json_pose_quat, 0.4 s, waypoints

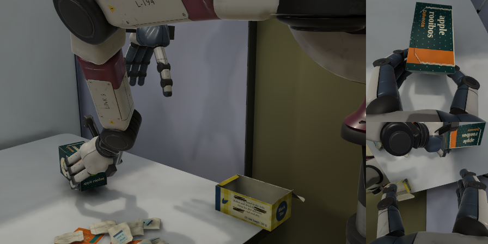R 583 -35 278, 2 9 -100, 98 -22 0, 126, tips 0 -76 145, 23 74 147, 0 74 147, -23 74 147. L 711 55 57, 74 -14 -66, -19 -98 -1, 65, tips 0 46 145, 23 -37 147, 0 -37 146, -23 -37 146. Camera -106 617 461, 64 -71 -28, -75 -67 -1
{"right": {"position": [0.583, -0.035, 0.278], "rotation": [0.029, -0.779, -0.625, -0.039], "gripper": 0.126, "thumb": [0.000, -0.076, 0.145], "index": [0.023, 0.074, 0.147], "middle": [0.000, 0.074, 0.147], "ring": [-0.023, 0.074, 0.147]}, "left": {"position": [0.711, 0.055, 0.057], "rotation": [0.036, 0.907, -0.089, 0.409], "gripper": 0.065, "thumb": [0.000, 0.046, 0.145], "index": [0.023, -0.037, 0.147], "middle": [0.000, -0.037, 0.146], "ring": [-0.023, -0.037, 0.146]}}

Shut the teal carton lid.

{"right": {"thumb": [0.000, -0.075, 0.145]}, "left": {"position": [0.752, 0.064, 0.041], "rotation": [0.034, 0.920, -0.087, 0.381], "gripper": 0.050, "thumb": [0.000, 0.035, 0.144], "index": [0.023, -0.031, 0.146], "middle": [0.000, -0.031, 0.146], "ring": [-0.023, -0.031, 0.146]}}
